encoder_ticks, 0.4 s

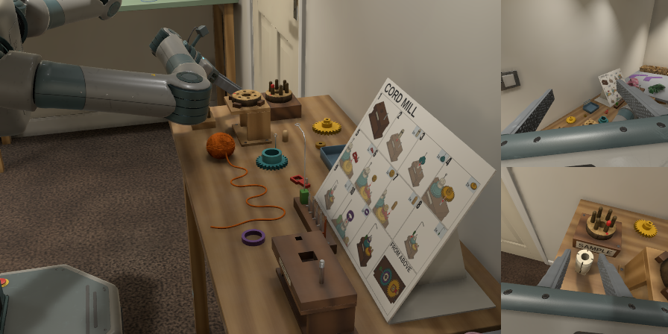R joints 79 9 -86 106 -151 93 86, 686 88 59, 76 9 -64, 12 -99 0, 56. L joints 74 53 -17 139 -102 67 46, 499 160 469, 68 -73 -7, -72 -68 12, 128. Torso joints 571. Base. Camera 345 -1625 727, 19 87 -46, 98 -22 -2
2942,2149,1067,3254,331,3107,3024,56,2885,2648,1859,3631,890,2808,2566,128,571,0,0,2048

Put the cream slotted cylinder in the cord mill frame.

2938,2149,1065,3253,326,3105,3026,56,2884,2648,1859,3631,890,2807,2566,128,571,0,0,2048
